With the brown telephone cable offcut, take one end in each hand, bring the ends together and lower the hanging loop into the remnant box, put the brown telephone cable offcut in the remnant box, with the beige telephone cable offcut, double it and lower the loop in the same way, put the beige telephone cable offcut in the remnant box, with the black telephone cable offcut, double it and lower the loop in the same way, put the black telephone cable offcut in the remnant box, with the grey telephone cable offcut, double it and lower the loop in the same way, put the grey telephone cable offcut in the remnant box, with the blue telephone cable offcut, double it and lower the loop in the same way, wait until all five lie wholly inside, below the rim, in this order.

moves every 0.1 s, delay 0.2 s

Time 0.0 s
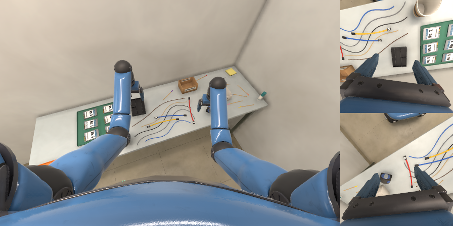C559 R559682364500600500400500502094e556642286 L447668376500600500400500502094e447635300

hold
B501498501
B504494503
B509488507
L502500501 B513482511
B517476514
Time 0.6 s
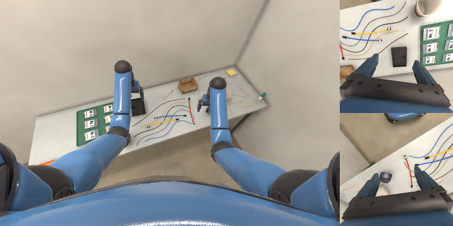C559 R559682365500600500400500502094e558642287 L448668377500600500400500502094e448635301

B521470516
B524466519
B527462522
B529459524
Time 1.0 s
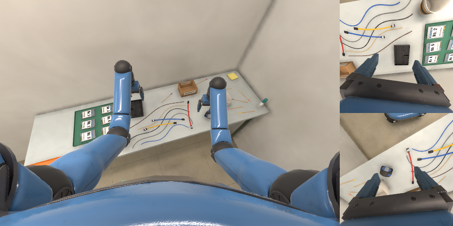C559 R559682364500600500400500502094e555642285 L447668376500600500400500502094e446635300

B531457525
B533455526
B534453527
B534453527
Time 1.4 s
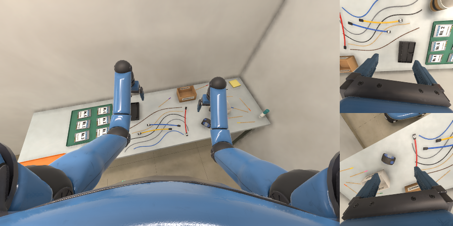C559 R559682365500600500400500502094e555642284 L447668377500600500400500502094e446635300

B534454527
B533455526
B531457525
B528460523
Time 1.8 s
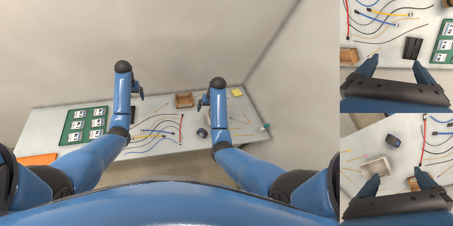C559 R559682364500600500400500502094e554642284 L447668376500600500400500502094e445635299

B526464521
B523468519
B520472516
B516477513
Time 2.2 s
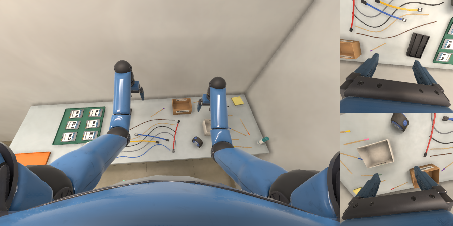C559 R559682364500600500400500502094e556642286 L447668376500600500400500502094e447635300

B512483510
B507489506
R498498498 B503495503
hold
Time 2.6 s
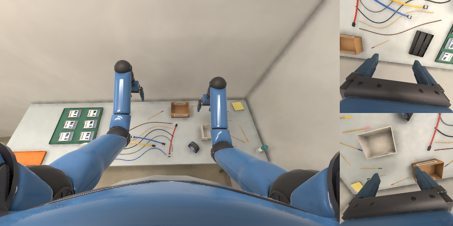C559 R559683364500600500400500502094e555642286 L447668376500600500400500502094e446635300

hold
hold
hold
hold
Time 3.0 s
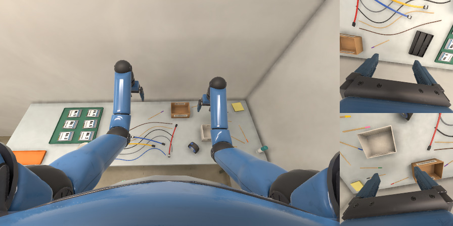C559 R559682364500600500400500502094e557642287 L448668376500600500400500502094e448635301

hold
hold
hold
hold
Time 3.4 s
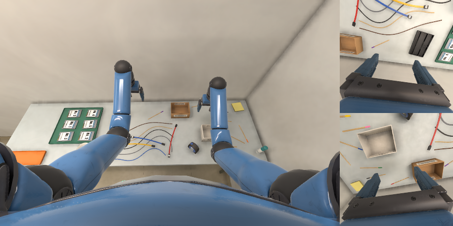C559 R559682364500600500400500502094e556642286 L447668376500600500400500502094e447635300

R497499500501502500500 L497500498507497500500
R494499500502505500486 L494501495512494500486
R489499499502510500500 L488502490509488500500
R484498499501514500460 L482502486504482499460
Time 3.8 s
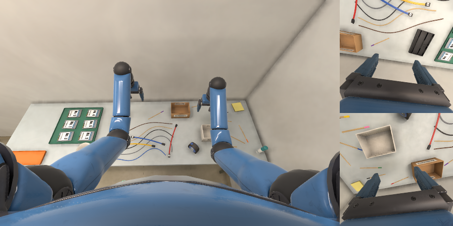C559 R557682364500600502400500508094e556642285 L445668375500599511400500495094e447638295

R479498500500518501460 L477504483502478498460
R476498500500520501460 L473505482502476498460
R476498500500521501460 L473505482502475498461
R476497500500521501461 L474505481501474498500
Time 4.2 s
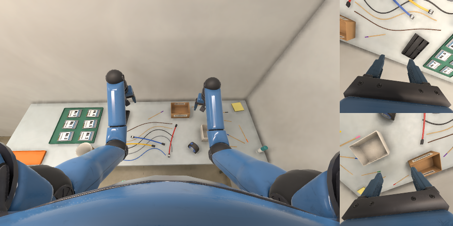C559 R549681364500600502405499531063e553642286 L436670369498599514406503466049e444643287

R477497500500521501500 L474504480501474498500
R477498499500521501500 L474504480501474498500
R476498499500520501500 L473504481501474498500
R476498500500520500500 L473504481501475498500
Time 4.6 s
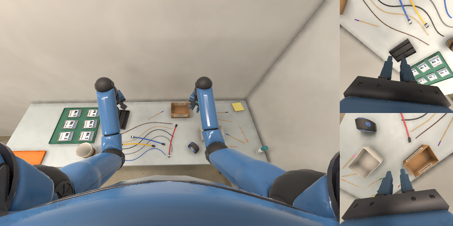C559 R539680364499600502420498560024e549642286 L425672360496599515427507432024e441646279

R476498500500521500500 L473505481501475498500
R476498500500521501500 L473505481501474498500
R476497500500521501500 L474505480500474497500
R477497500500521501500 L474504481500475497500
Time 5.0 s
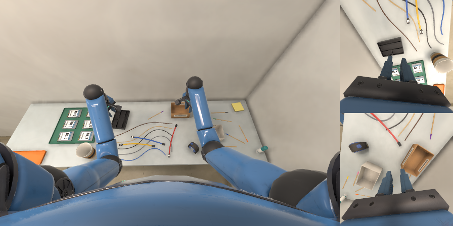C559 R528680364500600502443498582024e545641287 L413674352493599515459511409024e439648273

R477498499500521501500 L474504481501475497500
R476498499500521501500 L474504481501474498500
R476498500500521501500 L474504481501475498500
R477498500500520501500 L474504481501475497500
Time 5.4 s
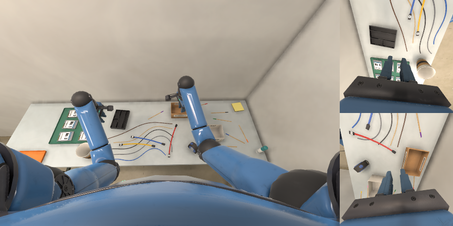C559 R517679364499600502472498596024e541639289 L401676343493599513498513401024e437649269

R479498499499518500500 L476504482501477497500
R482498500499516500500 L480503485501481498500
R487498500500512500500 L486502490500486499500
R493499500500507501500 L492501494500492500500
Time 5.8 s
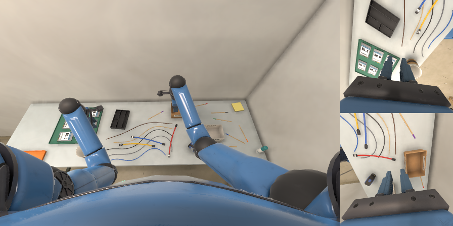C559 R508678364500600502500498600024e537637291 L391678336493599512532514406024e435649266

R497500500500503501500 L497500497500497500500
L500500499500499500500
hold
hold
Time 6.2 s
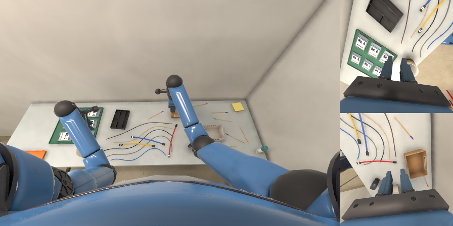C559 R506678364499600502507498600024e536637291 L388678334492599512540514409024e434649266

hold
R500503500e500504500 L500503500e500504500
R500510500e500510500 L500510500e500510500
R500517500e500517500 L500517500e500517500
R500522500e500521499 L500522500e500520500
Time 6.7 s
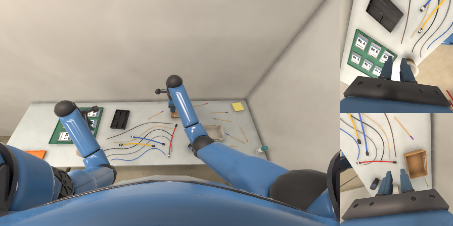C559 R506678364499600502507498600024e536637291 L388678334492599512540514409024e435649266

R500526500e500522499 L500526500e501521498
R500524500e500521499 L500524500e501521499
R500520499e500521500 L500520500e500520500
R500518499e500520500 L500518500e500520500
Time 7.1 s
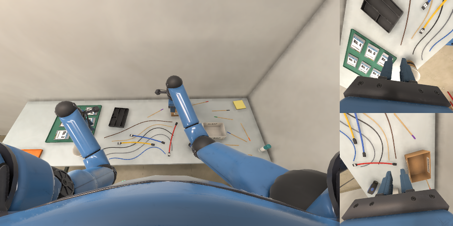C559 R506680364499600502507498600024e536638291 L388680334492599512540514409024e435650265

R500519499e500520500 L500518500e500520500
R500520500e500520500 L500520500e500520500
R500519500e500520500 L500519500e500520500
R500519500e500520500 L500520499e500520500
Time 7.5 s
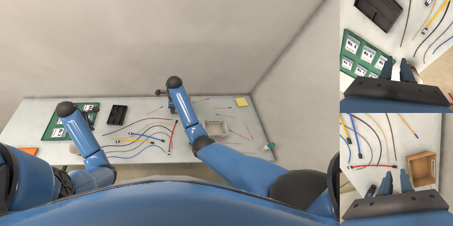C559 R506680364499600502507498600024e536637291 L388680334492599512539514409024e435649265

R500519500e500520500 L500519499e500520500
R500518500e500520500 L500518500e500520500
R500514500e499519501 L500514500e499519502
R500508500e499514501 L500508500e499514502
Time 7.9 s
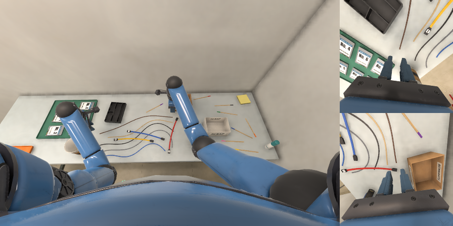C559 R506679364499600502507498600024e536638291 L388680334492599512539514409024e435650265

L500502500
hold
hold
hold
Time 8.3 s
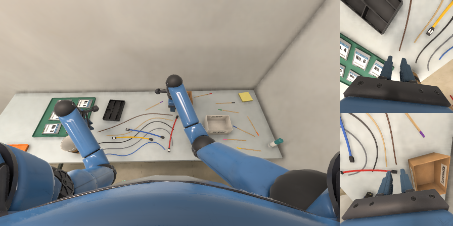C559 R506677364499600502507498600024e536637291 L388678334492599512539514409024e434649266

hold
R500509500 L501508500499500499500
R499518500 L503517501497501498500
R497527500499501499500 L504527502494502497500
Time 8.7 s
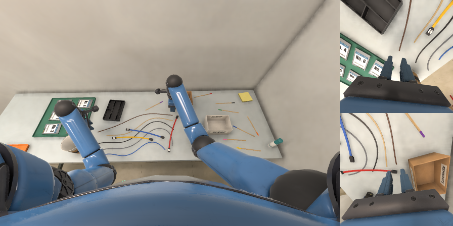C559 R506678364499600502507498600024e536637291 L388678334492599512540514409024e434649266

R496533500 L505532502493502496500
R497529501 L504529501494502496500
R498521500499500500500 L503521501496501497500
R499510500 L502510500498500498500
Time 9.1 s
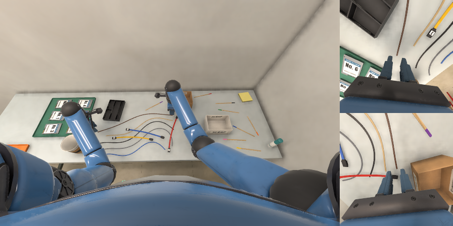C559 R504692364500600500508500600024e536637290 L390692335498600502537502407024e434648268

hold
hold
hold
R500500500 L500500500
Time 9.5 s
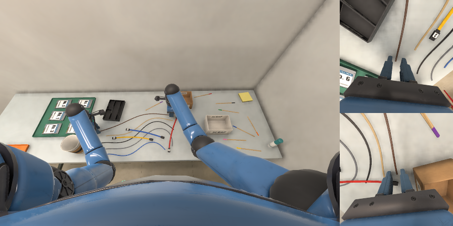C559 R504694365500600500508500600024e535637291 L391694335500600500537500407024e433648269

R500503500 L500503500
R500505500 L500505500
R500505500 L500505500
R500505500 L500505500
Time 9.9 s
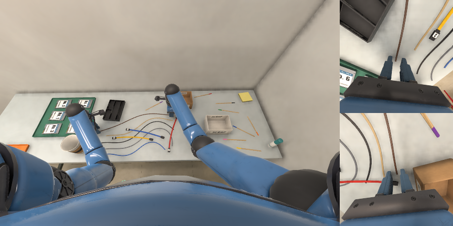C559 R504695364500600500508500600024e535637291 L391695335500600500537500407024e433648268

R500505499 L500505500
R500505499 L500505500
R500505500 L500505500
R500505500 L500506500
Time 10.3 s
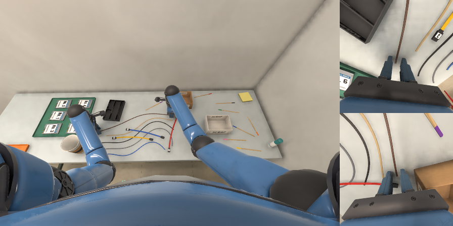C559 R504698364500600500508500600024e535637291 L391698335500600500537500407024e433648268

R500500500 L500500500
hold
hold
hold
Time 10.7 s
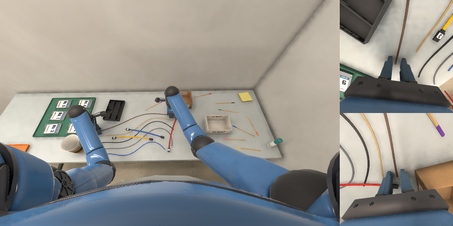C559 R504698365500600500508500600024e535637291 L390698335500600500537500407024e433648269

hold
hold
hold
L500500500500501500500
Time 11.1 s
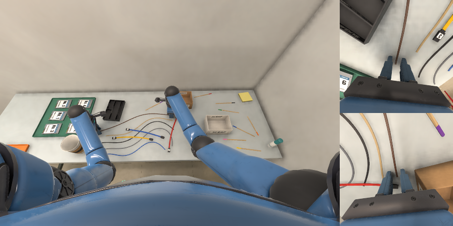C559 R504698365500600500508500600024e535637291 L391698335500600500537500407024e433648268

R500501500500500500476 L500500500500501500476
hold
hold
L500501500
hold
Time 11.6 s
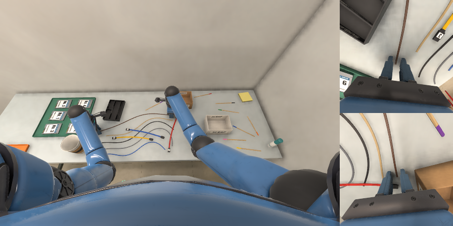C559 R504698365500600500508500600024e535637291 L391698335500600500536500407007e433648268

hold
hold
hold
hold
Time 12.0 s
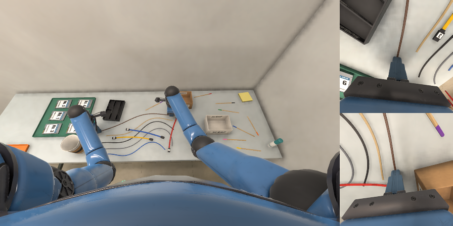C559 R504698365500600500508500600000e535637291 L390698335500600500536500407000e433648268

hold
R499495499501498501500 L502495500501503500500
R497487498502496502500 L503487501502506499500
R494473498504491503500 L506472502504510498500
R492461498506487503500 L509460503508515498500
R492453499507484504500 L515453505513519500500
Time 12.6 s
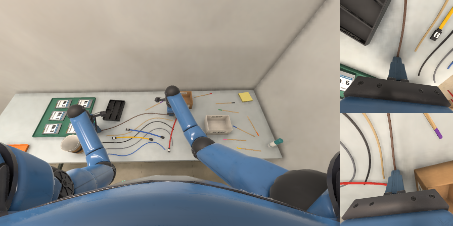C559 R503692364497600503500497600000e536638288 L392692335502600503528503404000e434649267

R494451500508482504500 L522451508516521502500
R499455504509481504500 L531455513516521503500
R503460509509482503500 L538460518515520503500
R506464512509483503500 L542464522513520502500
